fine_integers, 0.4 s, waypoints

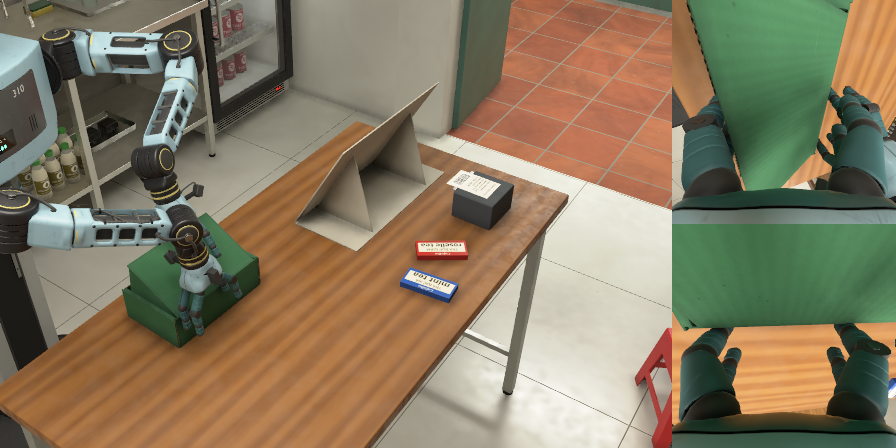R 593 -44 852, 14 8 -99, 20 97 11, 104, tips 19 -60 131, 19 60 131, -19 59 131, -19 -60 131. L 492 42 901, 32 -8 -94, 92 -22 33, 112, tips 18 66 131, 19 -65 132, -19 -65 131, -19 66 131. Base. Camera 1302 -1031 1984, -32 73 -61, 92 39 0
59296,-4435,85151,3186,29899,1412,10422,1880,-6008,13138,1857,6034,13118,-1857,5945,13124,-1857,-5967,13106,49193,4224,90117,22439,17697,2990,11170,1837,6609,13124,1857,-6454,13163,-1857,-6461,13146,-1857,6578,13104,0,0,0

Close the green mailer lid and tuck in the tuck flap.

59204,-4375,85137,3079,29904,1400,10518,1879,-5993,13167,1857,6103,13042,-1857,5985,13113,-1857,-6006,13095,46458,4977,90234,23458,18645,1592,11114,1837,6528,13121,1857,-6298,13279,-1857,-6235,13287,-1857,6613,13091,-4,-7,1
